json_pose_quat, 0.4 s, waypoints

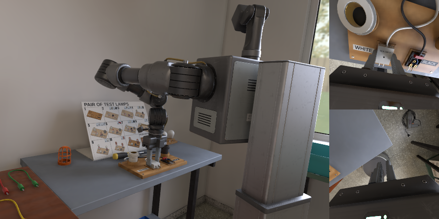R 413 -247 116, 0 0 -100, -1 -100 0, 12. L 336 213 41, 0 0 -100, 35 -94 0, 39. Base. Camera -543 637 403, 88 -46 -12, -45 -89 9
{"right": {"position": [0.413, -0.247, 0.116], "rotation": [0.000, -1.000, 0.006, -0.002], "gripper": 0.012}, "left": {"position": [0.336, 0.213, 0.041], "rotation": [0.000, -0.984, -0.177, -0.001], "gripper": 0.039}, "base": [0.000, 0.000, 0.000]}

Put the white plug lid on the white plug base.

{"right": {"rotation": [0.001, -1.000, 0.006, -0.004]}, "left": {"position": [0.336, 0.213, 0.040], "rotation": [0.002, -0.985, -0.172, 0.001], "gripper": 0.050}}
